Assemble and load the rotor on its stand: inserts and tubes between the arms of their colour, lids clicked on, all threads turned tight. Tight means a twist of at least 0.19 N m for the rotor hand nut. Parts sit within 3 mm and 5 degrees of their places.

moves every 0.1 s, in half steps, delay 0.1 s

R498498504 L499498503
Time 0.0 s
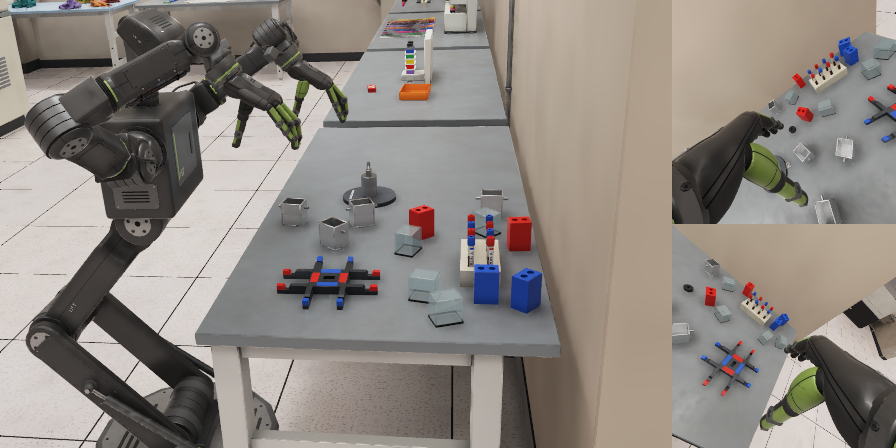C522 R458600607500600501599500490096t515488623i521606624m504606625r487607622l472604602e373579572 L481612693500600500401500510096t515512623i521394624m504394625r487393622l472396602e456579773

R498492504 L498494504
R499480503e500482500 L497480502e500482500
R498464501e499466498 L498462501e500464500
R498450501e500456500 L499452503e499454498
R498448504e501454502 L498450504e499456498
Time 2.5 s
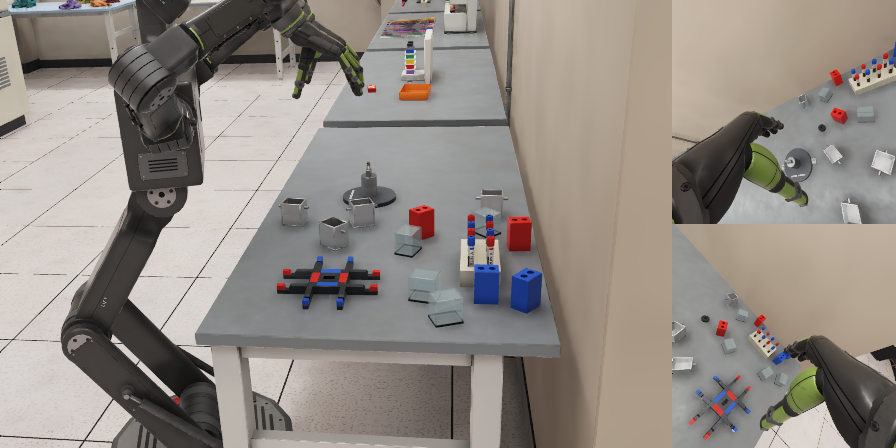C522 R492579623500600501599500516096t515488623i521606624m504606625r487607622l472604602e413559567 L492592712500600500401500484096t515512623i521394624m504394625r487393622l472396602e447558781

B526484574
B526484573
B524485568
B521487560
B518489552
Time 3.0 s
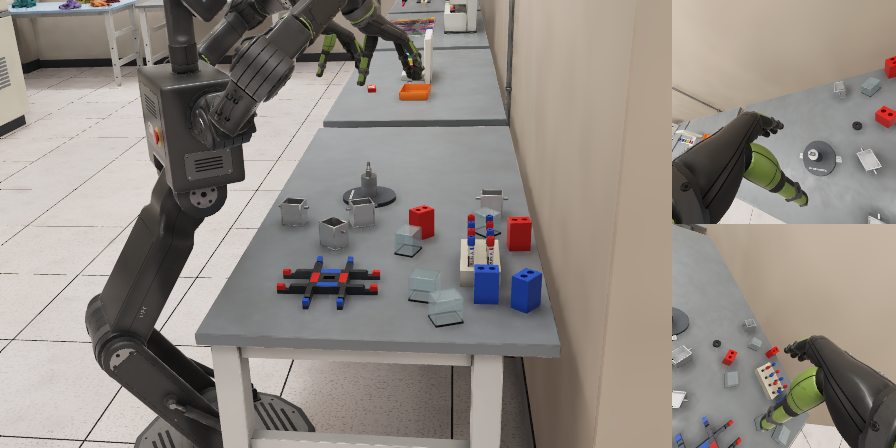C522 R522579649499600501591500542096t515488623i521606624m504606625r487607622l472604602e462558574 L497592735500600500409500458096t515512623i521394624m504394625r487393622l472396602e435559789

B514491541
B510493530
B506496518
hold
hold
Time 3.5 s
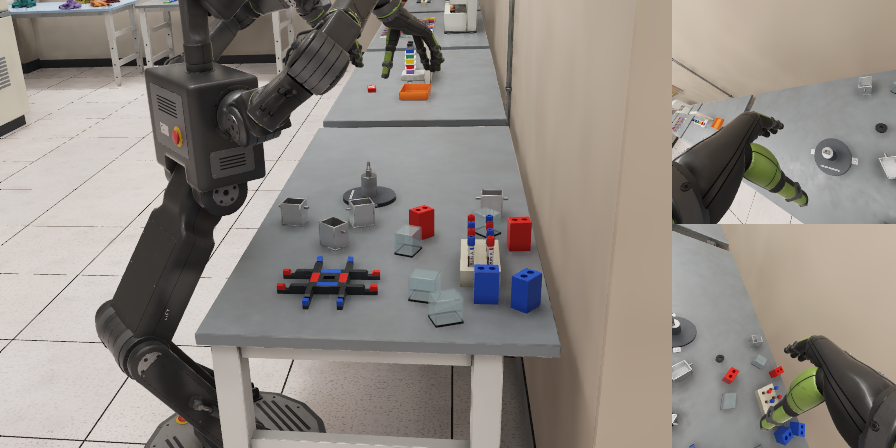C522 R532579663499600501585500553096t515488623i521606624m504606625r487607622l472604602e485558582 L497592745500600500415500447096t515512623i521394624m504394625r487393622l472396602e428558792

B500500500
R497498502
R499500506502500503500
R494502509506498506500
R485502514509496506500e498504497
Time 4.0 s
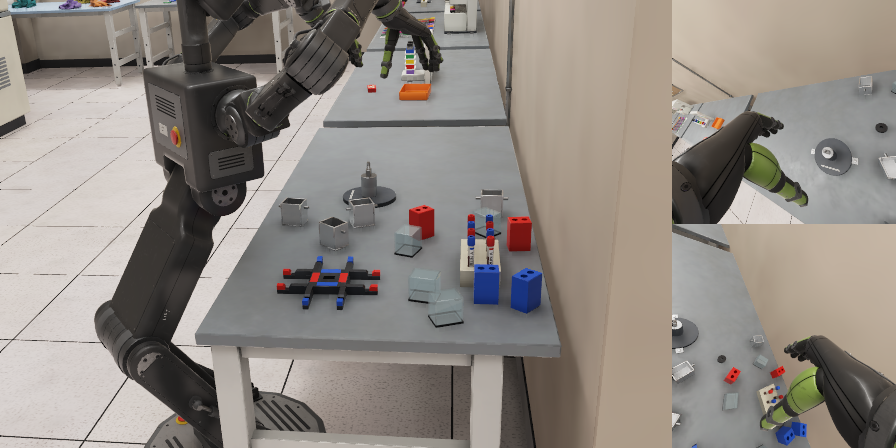C522 R531579663498600502585501553096t515488623i521606624m504606625r487607622l472604602e486558583 L497592745500600500415500447096t515512623i521394624m504394625r487393622l472396602e428558792

R479502519513496508500e495500496
R474502522516496513500e497504495
R470502527518496517500e498506494
R468502531523496521500e497508495
R464498533527496523500e496508493
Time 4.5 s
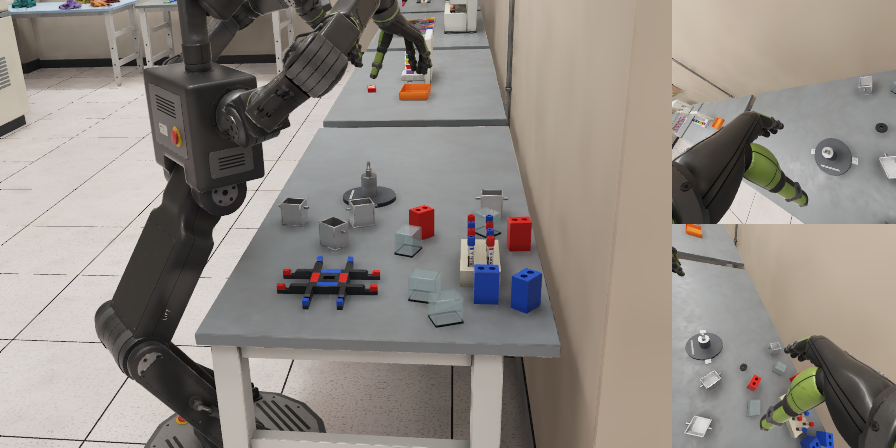C522 R525580670485598516582503557096t515488623i521606624m504606625r487607622l472604602e485560582 L497592745500600500415500447096t515512623i521394624m504394625r487393622l472396602e428558792

R461494535531496525500e497510492
R459486539534496530500e497510492
R455480541536498534500e497512492
R457472540540500536500e496514491
R459462539543502541500e495514489
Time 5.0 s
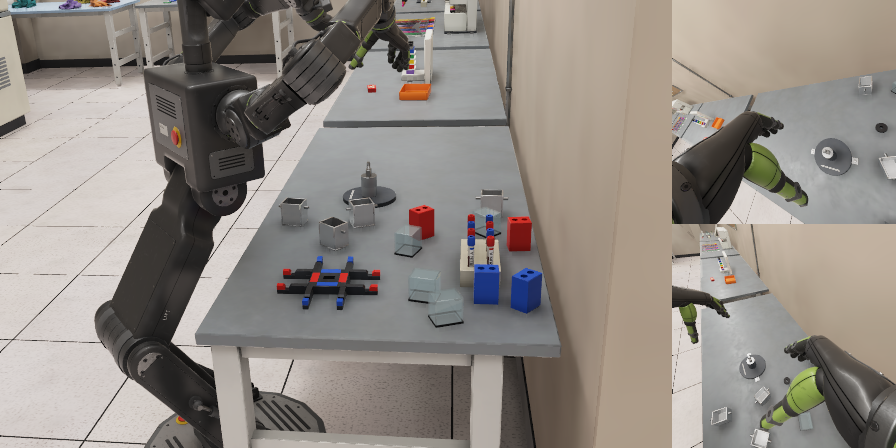C522 R513577681458580543579508561096t515488623i521606624m504606625r487607622l472604602e484562580 L497592745500600500415500447096t515512623i521394624m504394625r487393622l472396602e428559792

R464454536545506547500e498516489
R472446530547508550500e498518489
R483438525548510552500e498520489
R493432519549512557500e498520489
R508432512548516562500e496518491
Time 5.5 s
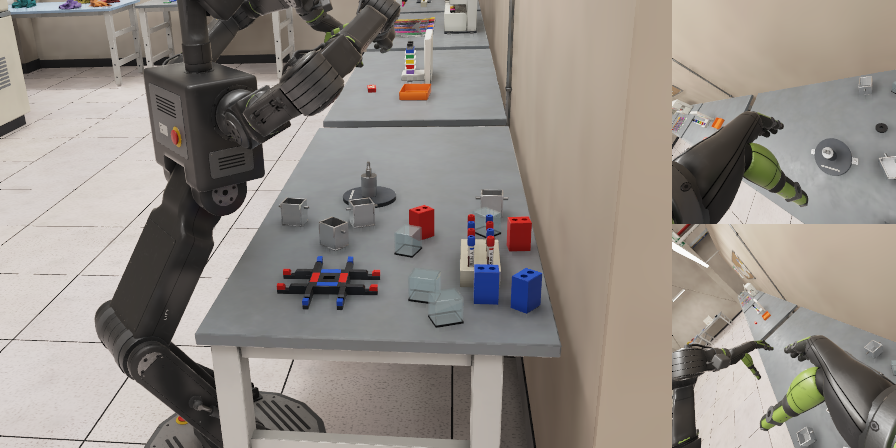C522 R505561690436527572577519561096t515488623i521606624m504606625r487607622l472604602e483566577 L497592745500600500415500447096t515512623i521394624m504394625r487393622l472396602e428558792

R524434504546518568500e498520489
R541440493546520570500e499522491
R555452486543524573500e498524489
R571466480541526578500e499522491
R579486475538524580500e500520493
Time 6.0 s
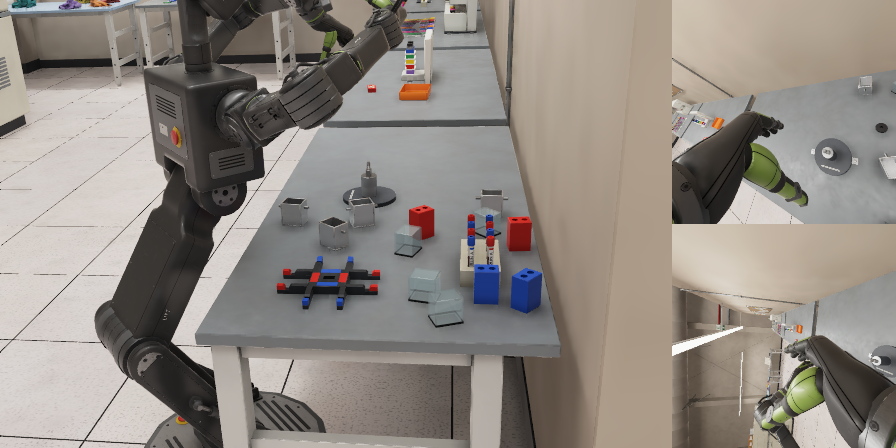C522 R518543689458456579567543560096t515488623i521606624m504606625r487607622l472604602e482572574 L497592745500600500415500447096t515512623i521394624m504394625r487393622l472396602e428559792

R584510471533524584500e500520493
R586534470529526588500e500520493
R581558471526526591500
R573582474520524592500
R558604476516522594500e502520496
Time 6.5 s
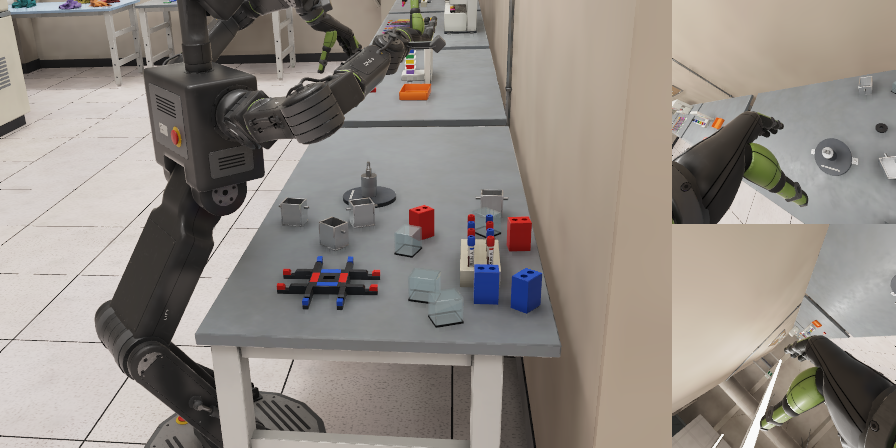C522 R545551681530430564532571563096t515488623i521606624m504606625r487607622l472604602e483578572 L497592745500600500415500447096t515512623i521394624m504394625r487393622l472396602e428558792

R545630478511522601500e505524497
R527658480505522607500e512532500
R502670482497522605500e516532502
R476666475487522597500e510526501
R459646455471520581500e497514495
